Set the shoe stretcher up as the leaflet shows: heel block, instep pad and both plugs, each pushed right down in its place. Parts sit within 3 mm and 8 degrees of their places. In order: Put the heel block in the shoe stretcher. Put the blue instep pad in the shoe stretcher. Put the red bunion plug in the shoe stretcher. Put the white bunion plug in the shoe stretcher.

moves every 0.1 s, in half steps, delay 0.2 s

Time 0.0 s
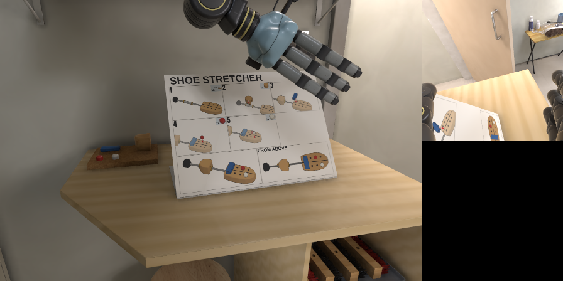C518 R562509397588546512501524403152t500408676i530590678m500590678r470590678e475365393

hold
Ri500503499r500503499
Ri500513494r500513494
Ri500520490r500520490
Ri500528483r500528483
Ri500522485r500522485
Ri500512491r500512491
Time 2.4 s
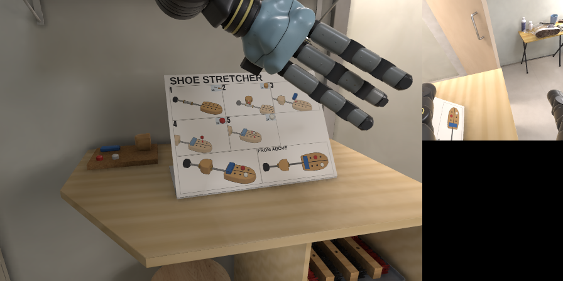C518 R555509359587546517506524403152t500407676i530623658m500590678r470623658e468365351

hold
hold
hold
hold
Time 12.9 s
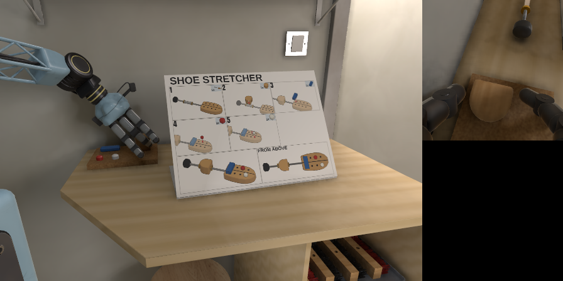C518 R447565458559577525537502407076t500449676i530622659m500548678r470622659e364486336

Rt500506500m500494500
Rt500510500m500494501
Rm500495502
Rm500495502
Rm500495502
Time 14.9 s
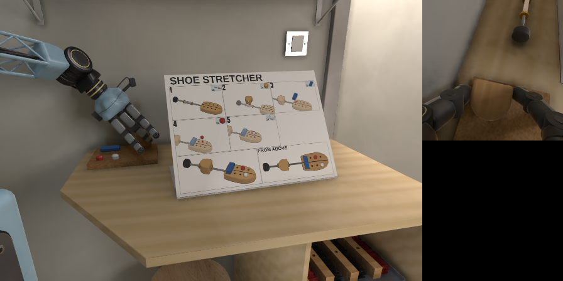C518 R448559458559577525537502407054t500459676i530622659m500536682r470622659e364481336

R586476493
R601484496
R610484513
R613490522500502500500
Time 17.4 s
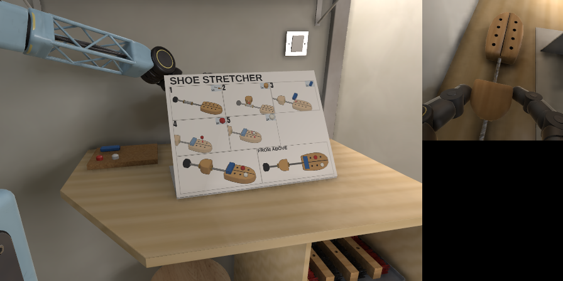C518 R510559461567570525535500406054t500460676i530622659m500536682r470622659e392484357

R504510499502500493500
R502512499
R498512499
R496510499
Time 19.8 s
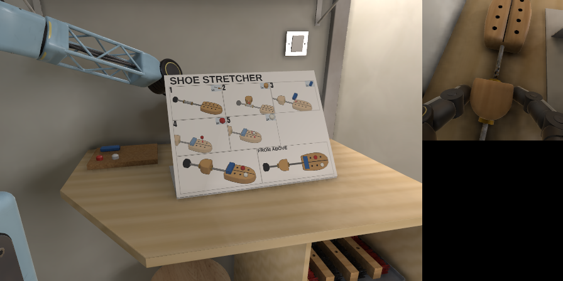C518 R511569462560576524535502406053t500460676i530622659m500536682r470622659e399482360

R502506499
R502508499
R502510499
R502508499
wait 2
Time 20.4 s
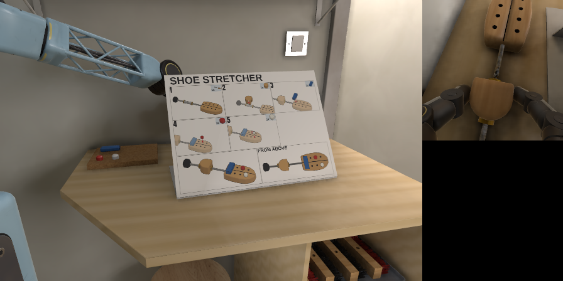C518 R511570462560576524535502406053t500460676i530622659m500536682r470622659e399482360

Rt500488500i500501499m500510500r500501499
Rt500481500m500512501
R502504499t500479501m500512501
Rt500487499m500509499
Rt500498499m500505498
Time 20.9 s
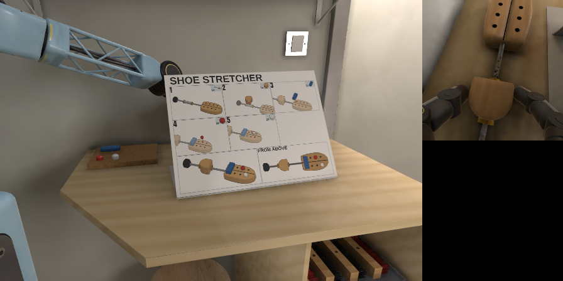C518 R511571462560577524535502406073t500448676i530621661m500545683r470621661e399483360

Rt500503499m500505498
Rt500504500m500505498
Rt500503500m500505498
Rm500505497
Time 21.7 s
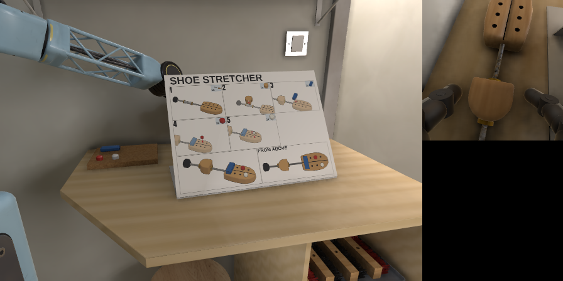C518 R511571461560577524535502406090t500444676i530620661m500557678r470620661e399483360

R499484498i500504496m500497500r500504496
R494466500498498501500t500502500
R474452504498492501500t500506500i500502498m500491500r500502498
R448452507496482499500t500499500i500505496m500499500r500505496
R417464510494472500500t500498500i500503497m500499500r500503497
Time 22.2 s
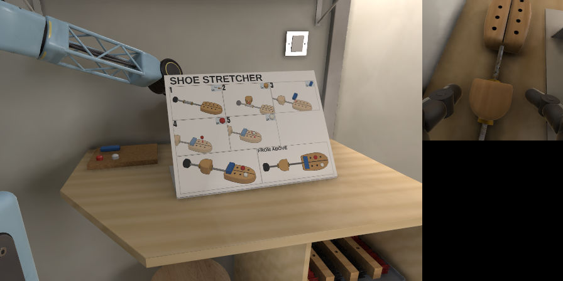C518 R510568461559577524536502407088t500445676i530620661m500556678r470620661e399480360

R395478511492466500500i500505496r500505496
R385496501494462500500i500505496r500505496
R382508490494460500500
R384512475494460502500i500503497r500503497
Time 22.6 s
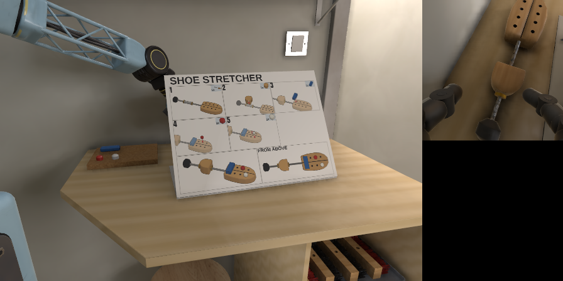C518 R496561463555578531551499414085t500445676i530620661m500553678r470620661e391470355

R388512467494460502500
R394512459492462502500e499392463
R398510454490462503500e519388467
R407504455490462503500
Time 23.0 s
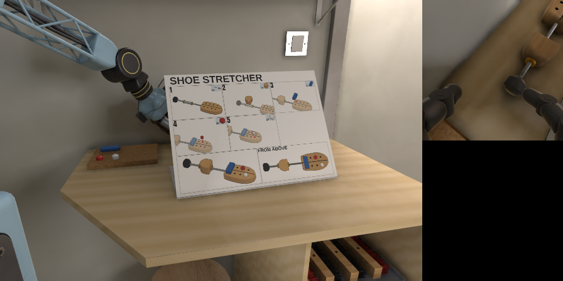C518 R473563460544579542573495432085t500445676i530624657m500553678r470624657e384453346

R418500456490462503500
R426494462490464503500
R433492466491464505500
R439490472493466504500
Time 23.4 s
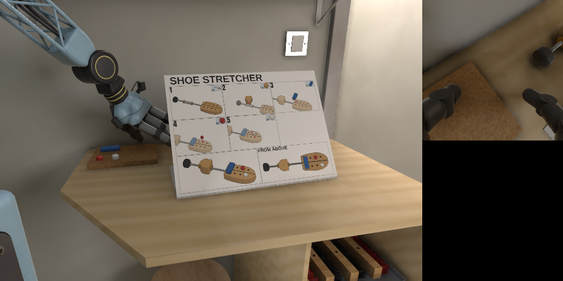C518 R451564449530582548590492457085t500445676i530625657m500553678r470625657e392428339

R446488479495468504500
R450488486497468505500
R453488491497470505500
R460486500499472504500
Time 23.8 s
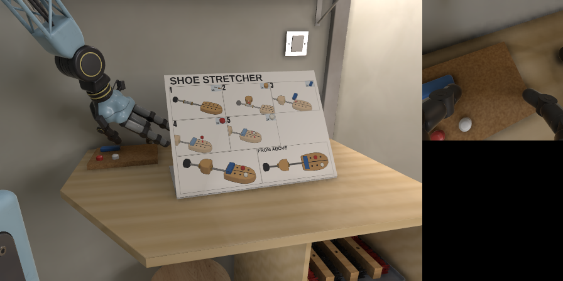C518 R440562444519584550597492477085t500445676i530625657m500553678r470625657e403417338

R459488504501474504500
R465490509504474505500
R472490513504476505500
R477492513506480505500
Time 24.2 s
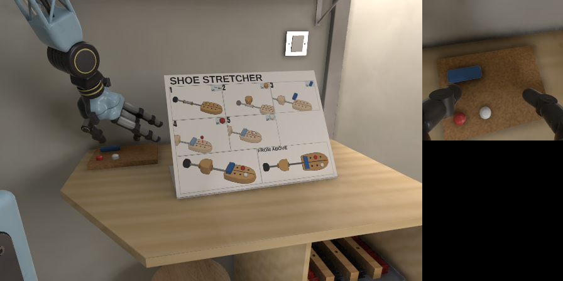C518 R430560444508585553600493496085t500445676i530625657m500553678r470625657e419409338

R475494514506482505500
R481496514506486505500
R488494514506488505500
R488496510505490503500
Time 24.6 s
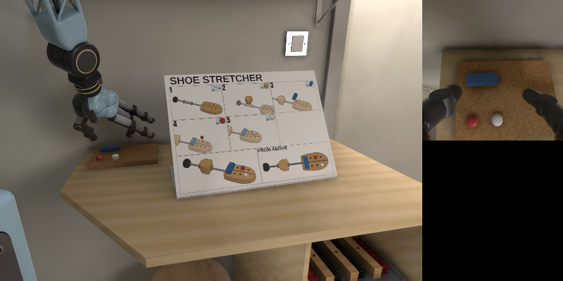C518 R424558446498583556599495511085t500445676i530625657m500553678r470625657e434407340

R492498509
R497500505502496501500
R499500502
hold
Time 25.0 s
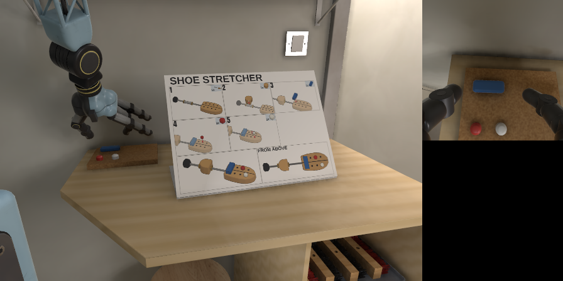C518 R422557449493581558598496517085t500445676i530625657m500553678r470625657e442408342

hold
hold
hold
hold
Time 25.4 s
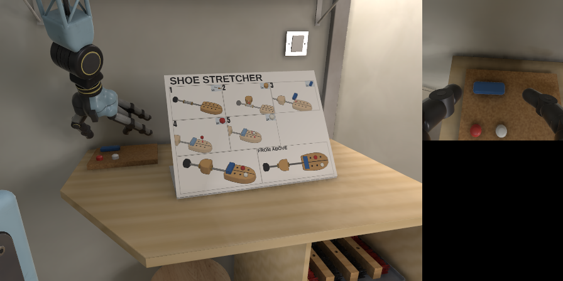C518 R422557449493581559598496518085t500445676i530625657m500553678r470625657e444408342

R499500498
R499502498
hold
hold
hold
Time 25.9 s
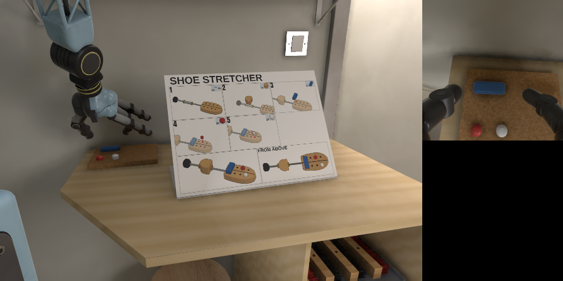C518 R422558449492581559598496518085t500445676i530625657m500553678r470625657e444408343

R498512507
R496524516
R496538520
R495542518
R497540511
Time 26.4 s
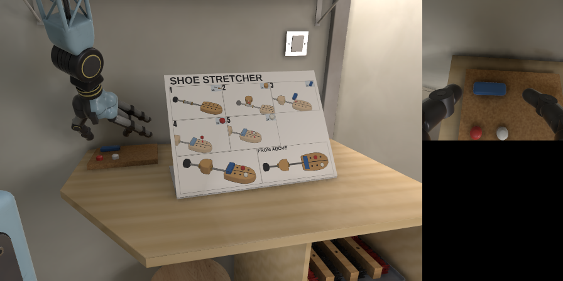C518 R421561451492581558598496518085t500445676i530625657m500553678r470625657e444412345

R498534509
R499528502
R500520500
hold
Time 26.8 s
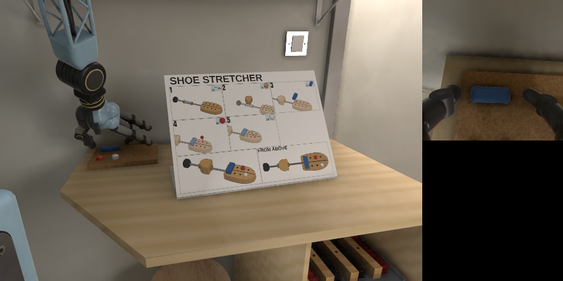C518 R421568453493581558598496518085t500445676i530625657m500553678r470625657e444417349

hold
R500500500
hold
hold
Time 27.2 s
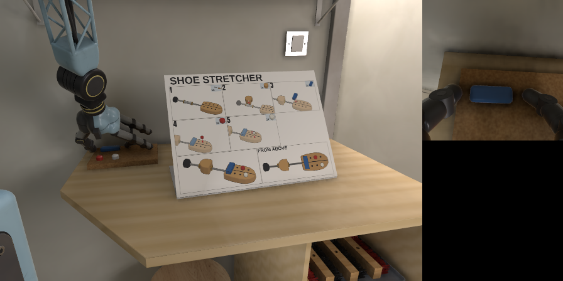C518 R420570453492581559598496518086t500445676i530625657m500553678r470625657e445419351

Rt500517500m500489500
Rm500495502
Rm500495502
Rt500508499m500495502
Rm500495502
hold
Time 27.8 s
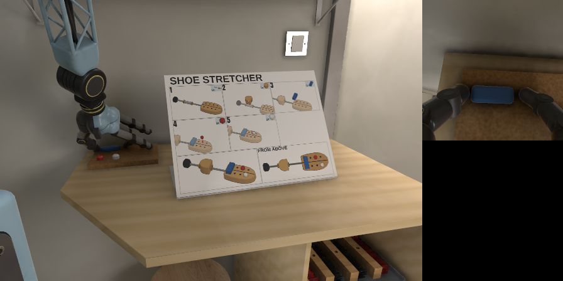C518 R420570453493581559598496518070t500456676i530625657m500550680r470625657e445419350

Rm500494501
Rm500494501
hold
hold
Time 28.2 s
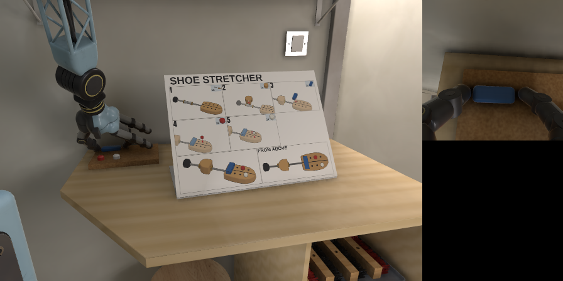C518 R420570453493581559598495518068t500457676i530625657m500548681r470625657e444418350

hold
R501502502
hold
hold
R502502499
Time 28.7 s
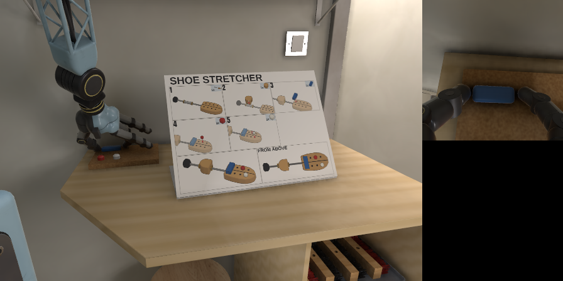C518 R420570453493581559598495518066t500457676i530625657m500547682r470625657e444418350

hold
Rm500497501
Rm500497501
hold
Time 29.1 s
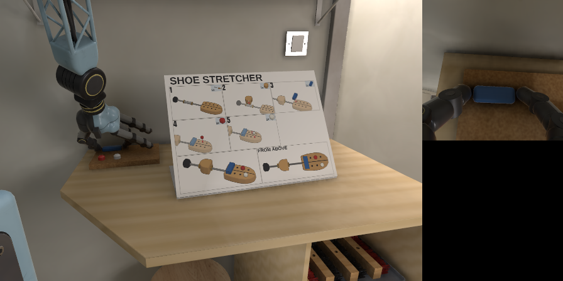C518 R421570453493581559598495518064t500458676i530625657m500545682r470625657e444418350

hold
R500502500
R500500500
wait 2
Rm500497500
Rm500496501
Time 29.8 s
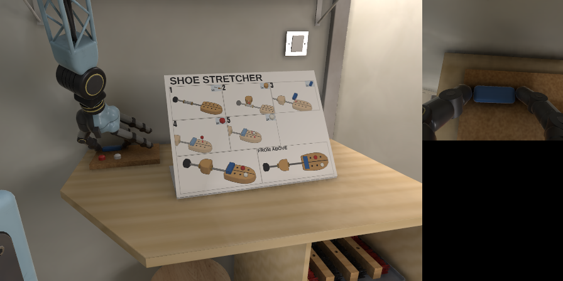C518 R421569453493581559598495518063t500459676i530625657m500545683r470625657e444418350

hold
hold
Rm500495500
R498500501
Rm500495501
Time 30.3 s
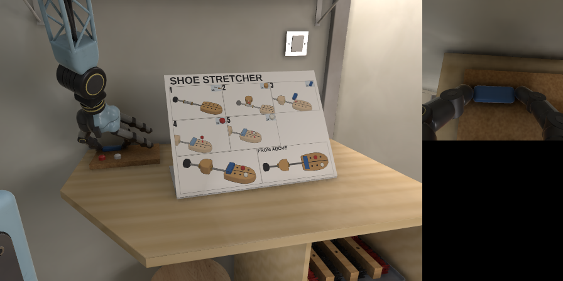C518 R421569453493581559598496518060t500460675i530625657m500543684r470625657e444418350

hold
hold
R500498500500500500500m500495500
R500496500
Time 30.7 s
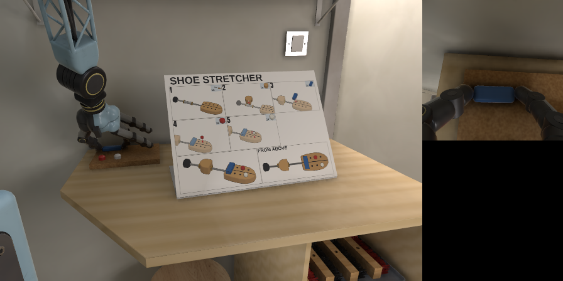C518 R421569453493581559598496518059t500460675i530625657m500542685r470625657e444418350

R500494500e508498500
R500494500e512498498
R500492500m499495501e508496498
R500492500m499495501
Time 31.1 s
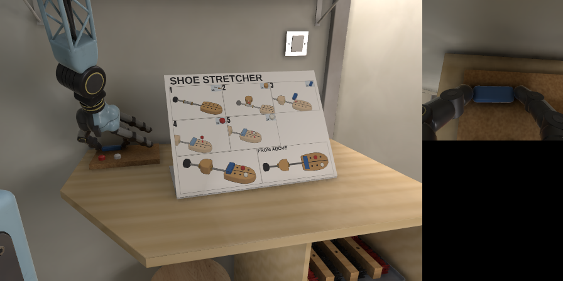C518 R421568453493581559598495518058t500460675i530625657m500542685r470625657e445417350

hold
Rm499494500
hold
hold
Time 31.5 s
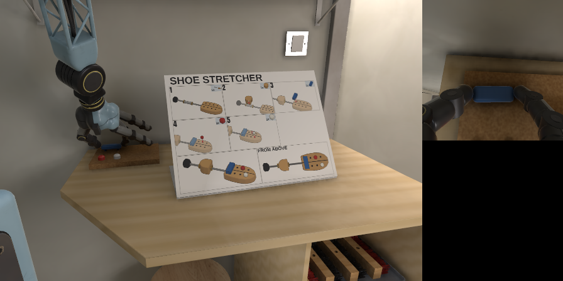C518 R421567453493581559598495518058t500460675i530625657m500542686r470625657e445417349

hold
hold
R501498502
hold
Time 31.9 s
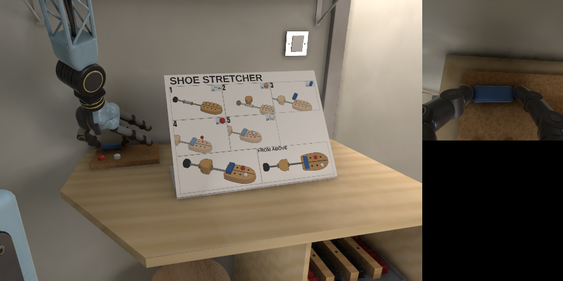C518 R421567453493581559598496518058t500460675i530625657m500541686r470625657e445417349

hold
hold
R500494500
R500488500
R500480500
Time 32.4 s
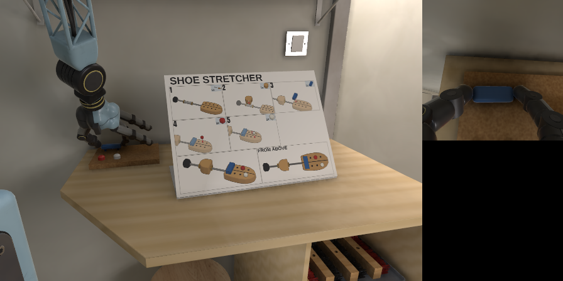C518 R421567453493581559598496518058t500460675i530625657m500541686r470625657e445416349

R502474499
R503472497500502500500
R506474492498504501500
R512478484496508499500
